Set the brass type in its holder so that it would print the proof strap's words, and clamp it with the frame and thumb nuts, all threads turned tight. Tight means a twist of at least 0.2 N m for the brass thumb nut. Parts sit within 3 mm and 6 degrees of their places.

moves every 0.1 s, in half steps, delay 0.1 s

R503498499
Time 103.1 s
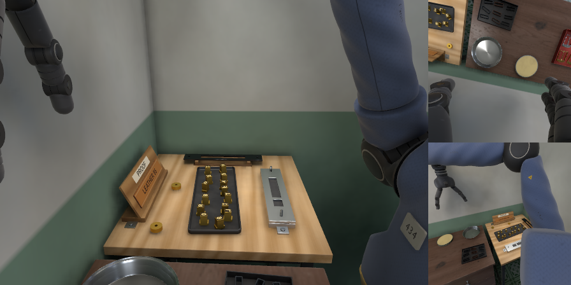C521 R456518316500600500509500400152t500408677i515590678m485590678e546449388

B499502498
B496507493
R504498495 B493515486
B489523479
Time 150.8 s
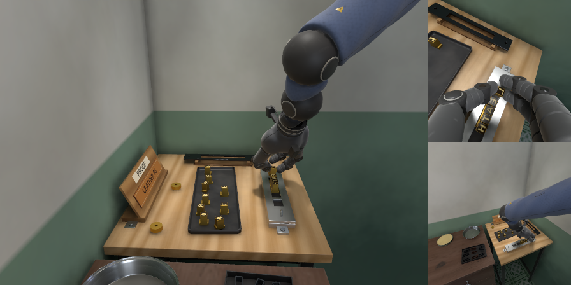C521 R535585432495580560595485529004t500486677i515509677m485516679e621450407

hold
R500498496
R500498491501498498500
R499500488499496497500
R498500490
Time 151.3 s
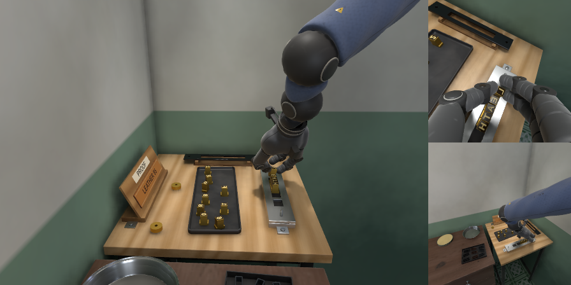C521 R535585431495580560594484530004t500486677i515509677m485516679e620450407

R499500493499498497500
R499500493
R501502494
R500502496e502522514
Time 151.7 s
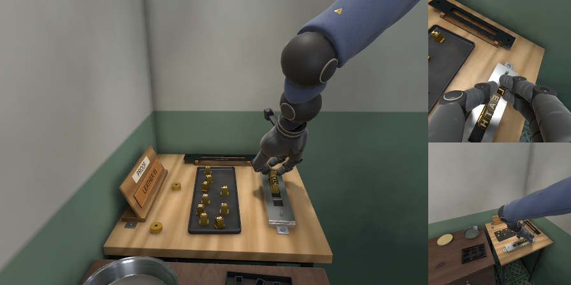C521 R535586430495580560593483531004t500486677i515509677m485516679e619450406

R502502496e505524518
R505502498
R503500499500500491500
R495502498500500480500
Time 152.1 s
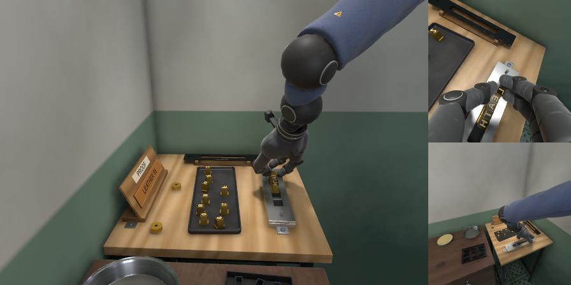C521 R535587430495580560593482531004t500486677i515509677m485516679e620453408

R491502496499500478500
R493502497499500482500
R496500498
hold
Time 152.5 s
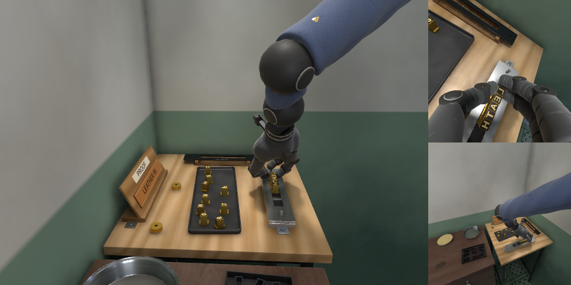C521 R534588430506581559590470531004t500486677i515509677m485516679e612454404

hold
Rt500502499m500495498
Rt500501500m500499500
Rt500499500i500501500m500501500
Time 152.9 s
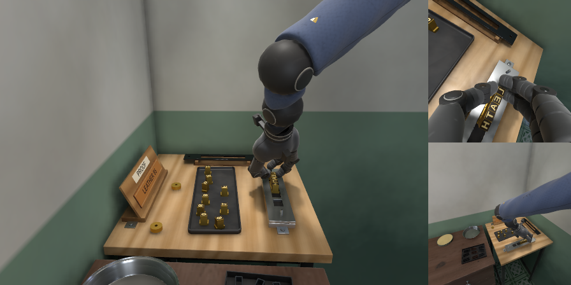C521 R534588430506581559590470531004t500486677i515509677m485516679e611454404

Rt500497500i500503500m500502500
Rt500495500i500504500m500503499
Rt500493500i500507500m500504499
Rt500493500i500507500m500503499
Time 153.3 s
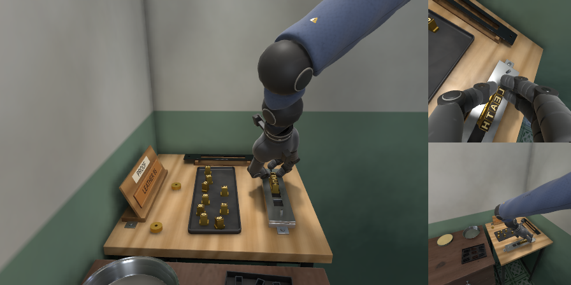C521 R534588430506581559590470531008t500485676i515511677m485519679e611454404

Rt500493501i500505501m500499500
R501494498i500503501m500498500
R501482498
R496470498498500499500
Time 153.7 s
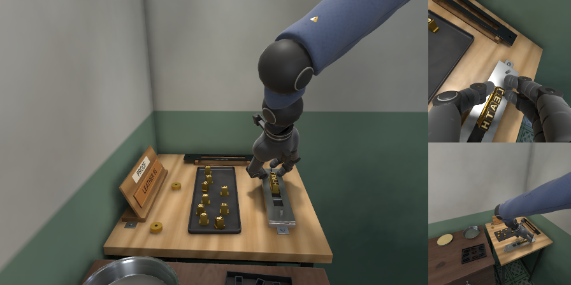C521 R534587430506581559590470531018t500478677i515517678m485519679e612453404

R483468499492498499500t500501500i500501500
R460474502484494497500t500502500
R422484507467488496500
R392492511453482497500e484536512
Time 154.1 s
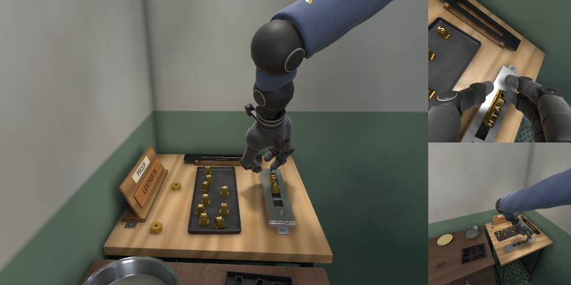C521 R528582430506585552588471537017t500479677i515518678m485519678e613452404

R376494512445478500500t500501500
R376496512446476502500
R385500512450476504500e437584503
R406508508461480504500e435588497
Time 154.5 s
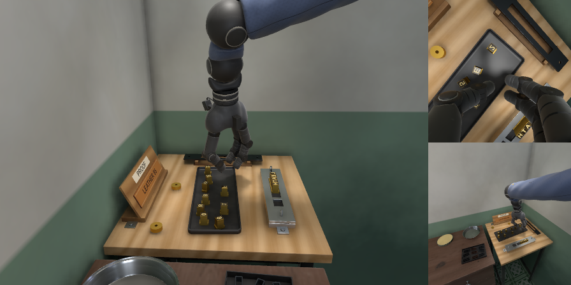C521 R502582432503599516581488558016t500480677i515518678m485519678e606461405

R444512503476488505500
R477510498489494504500
R496502498
hold
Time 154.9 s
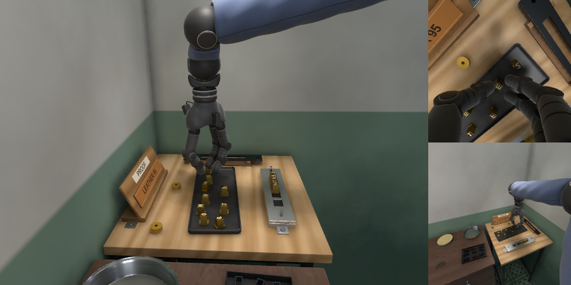C521 R492585433500600500576500565016t500480677i515518678m485519678e597473404

hold
hold
R500504496500502500500
R498510495500504500500
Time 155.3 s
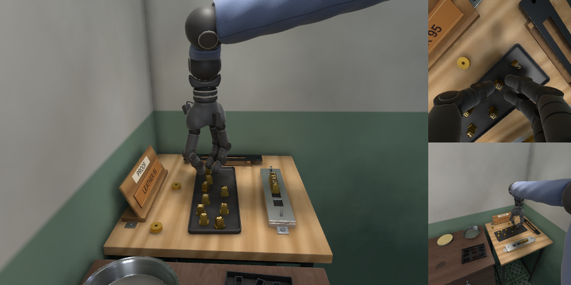C521 R491585433500600500576500565016t500480677i515518678m485519678e597473405

R500516496
R500518496
R502518496
R502512496t500504500i500497500m500495499
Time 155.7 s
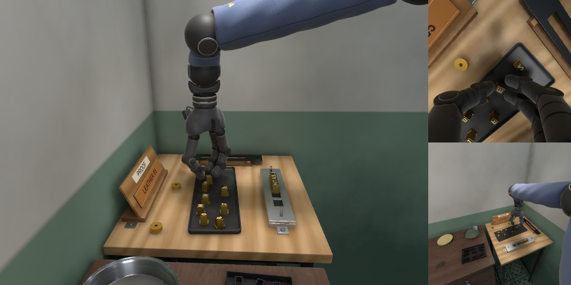C521 R491589433500600500577500564016t500480677i515518678m485519678e596475405

R502504496t500505500i500496500m500494499
Rt500505500i500496500m500494500
Rt500502500i500496500m500499500
Rt500500499i500496500m500501500
